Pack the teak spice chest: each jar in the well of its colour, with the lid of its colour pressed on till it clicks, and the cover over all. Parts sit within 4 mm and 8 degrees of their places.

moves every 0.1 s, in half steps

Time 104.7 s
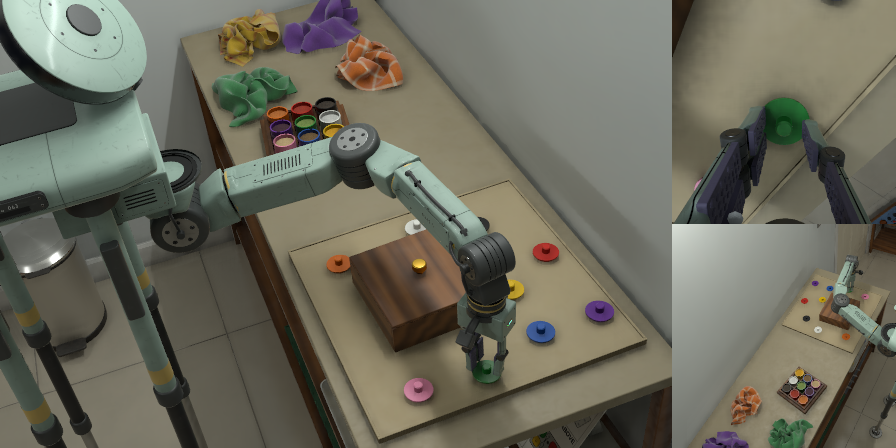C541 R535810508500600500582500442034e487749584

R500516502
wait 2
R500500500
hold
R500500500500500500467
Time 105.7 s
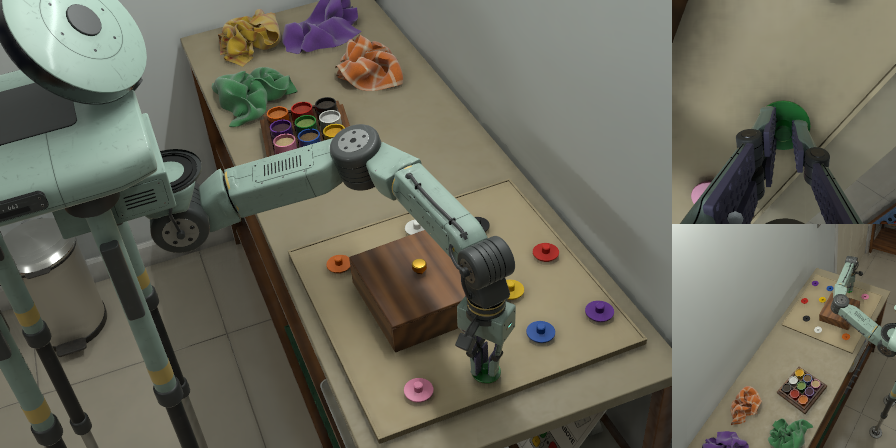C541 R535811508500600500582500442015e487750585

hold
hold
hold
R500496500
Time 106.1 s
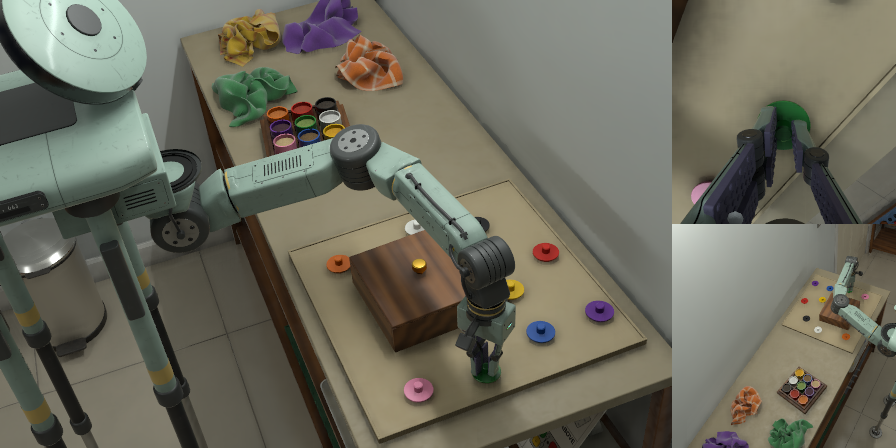C541 R535811508500600500582500442014e487750585

R500482500e496484499
R500460500e494474497
R500430500e493466493
R497410506e488458498
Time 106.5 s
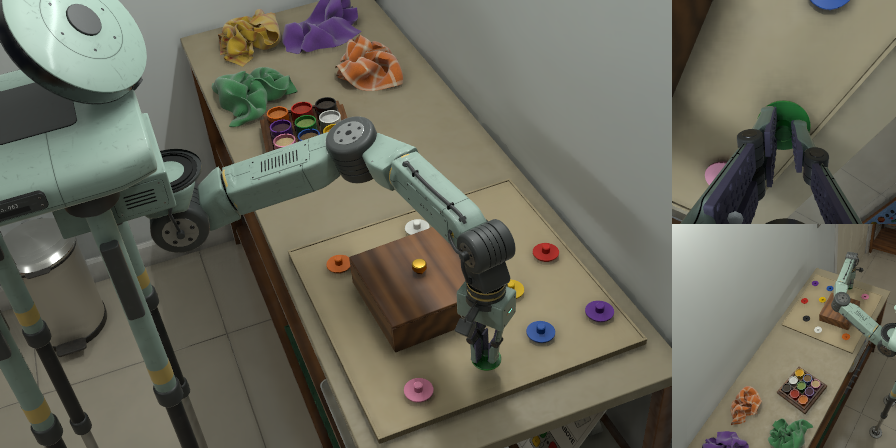C541 R535800508500600500581500442014e486745584

R485410532e484454526
R472426562e479458559
R465450584e475470585
R459472595e469478596
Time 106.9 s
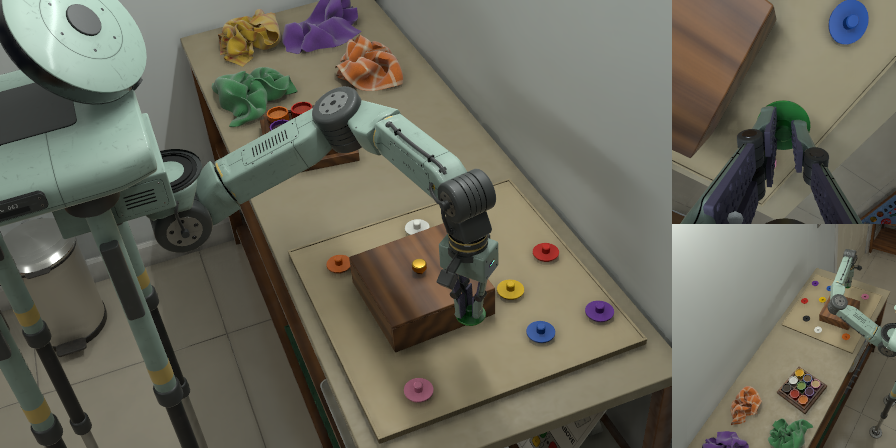C541 R529786523501600500582499442014e481736596

R456486598e464488598
R456492600e457490596
R456496600e451492594
R456496600e448496589
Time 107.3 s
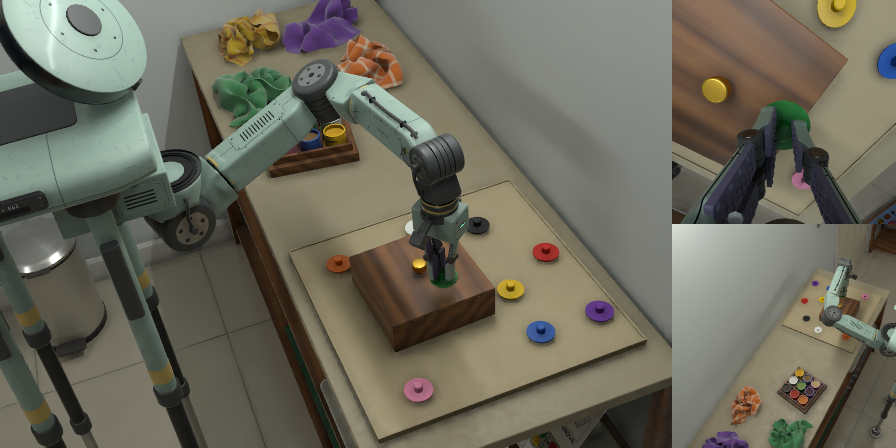C541 R520784542501600500582499442014e472734618

R456496600e444500584
R454496602e436504585
R456496600e433506579
R456496600e430508572
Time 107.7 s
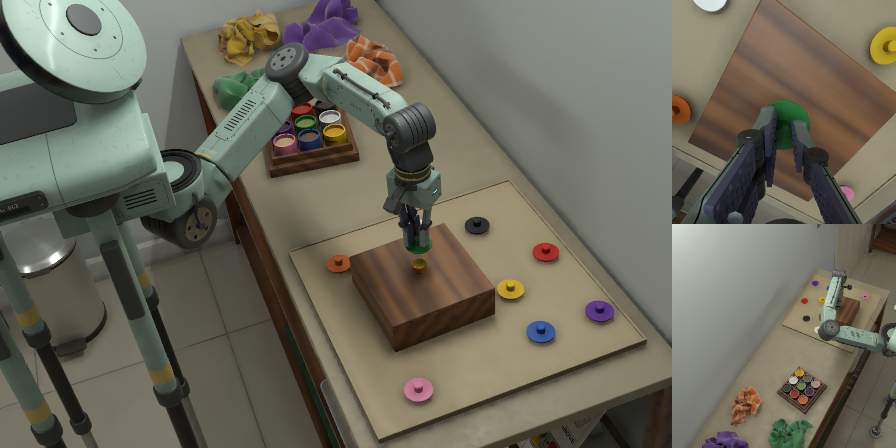C541 R510782566501600500581499442014e458734636

R456496600e424510569
R456496600e421512565
R456496600e418516560
R456496598e417516552
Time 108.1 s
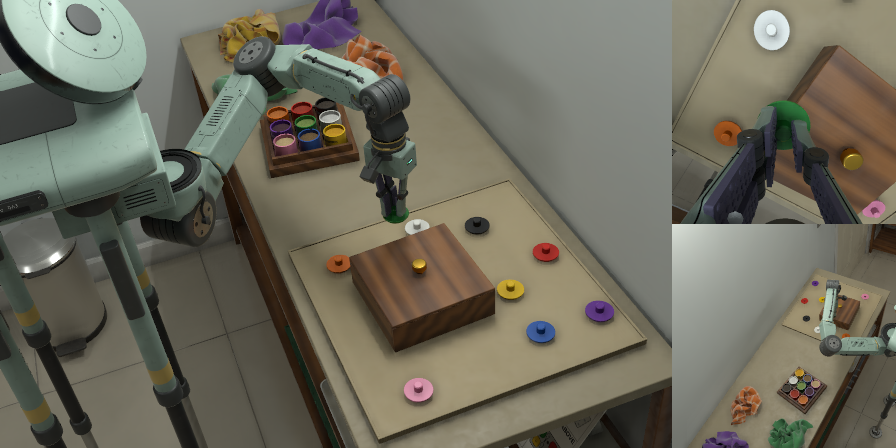C541 R500781588500600500581500442014e440737651

R456496602
R456496600
R456496600e412516535
R456496598e404488519
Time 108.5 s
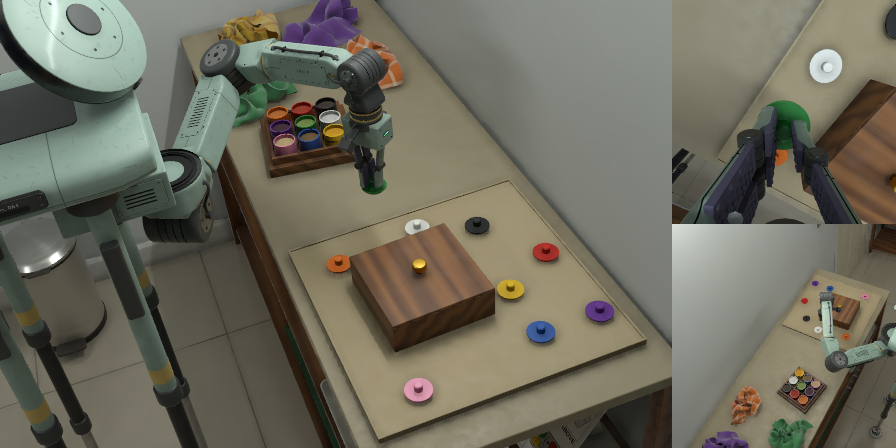C541 R491780608500600500581500442014e421741660

R456494598e405488513
R456494602e413506513
R456494602e414500507
R456496598e417488497
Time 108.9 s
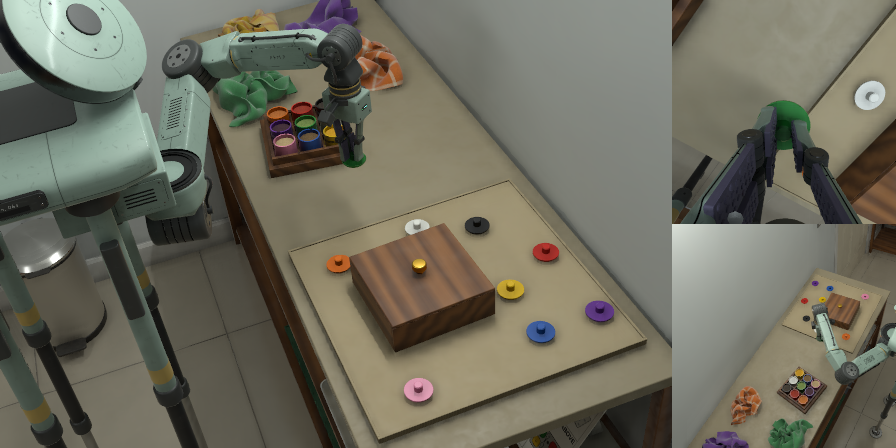C541 R481779633500600500581500442014e400740663

R456494598e428498497
R456494600e436506496
R458496599e437488488
R458494603e444484485
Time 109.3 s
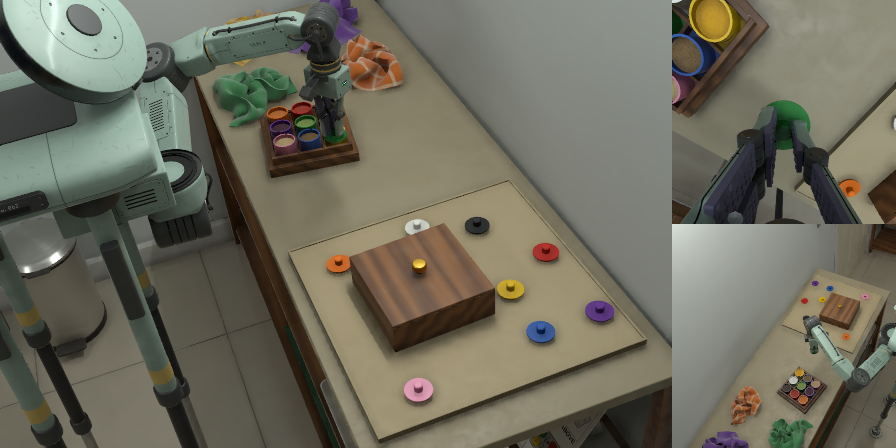C541 R471778655500600499582500442014e385739661

R458494599e457500491
R456496600e464512496
R456496600e472512498
R457498596e478506497
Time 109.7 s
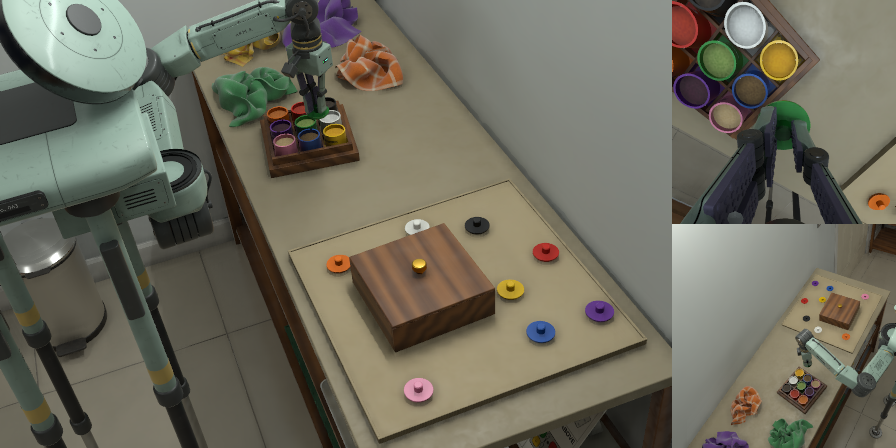C541 R461777677500600499581500442014e377741660

R459506597e479486489
R461516593e485488492
R465538582e488512500
R477558559e489530506
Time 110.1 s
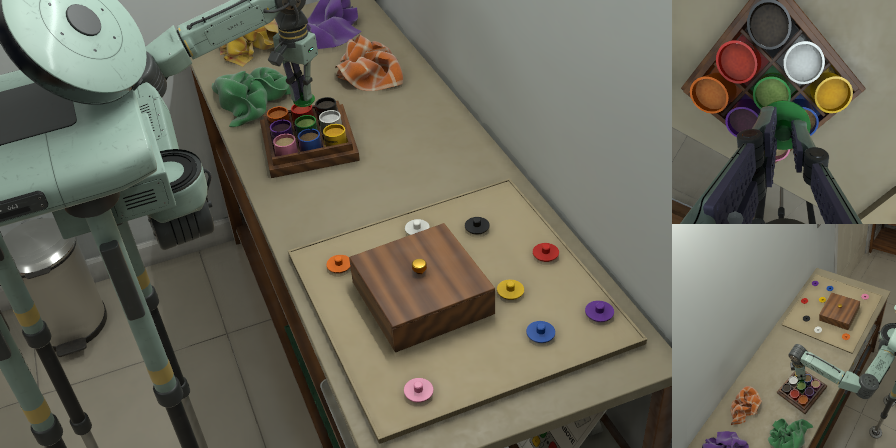C541 R453783695500600499581500442014e373741659

R487556532
R496540510
R502520500
hold
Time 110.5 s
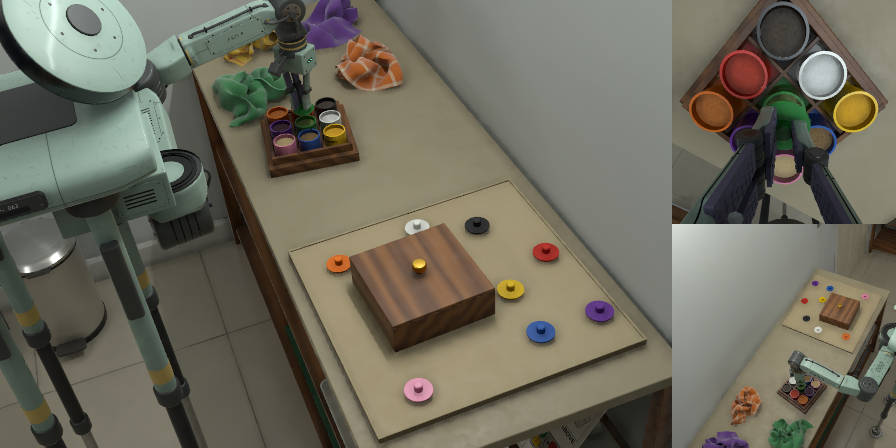C541 R452790698500600500582500442014e372746660

hold
hold
R500514498
R500530498
R498536500
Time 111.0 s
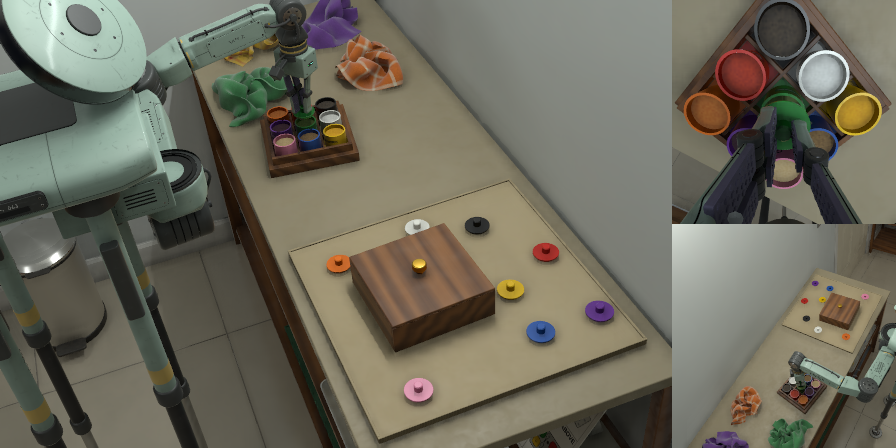C541 R452793698500600500582500442014e371748660

R500530500
R500522500e494506499
R500520500
R500520500
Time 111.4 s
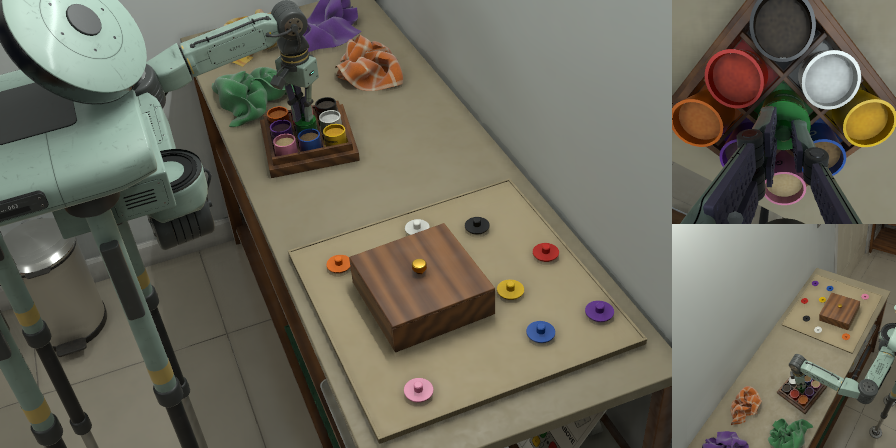C541 R452798698500600500582500442014e370750661

R500524498
R500528498
R500526500
R500514500
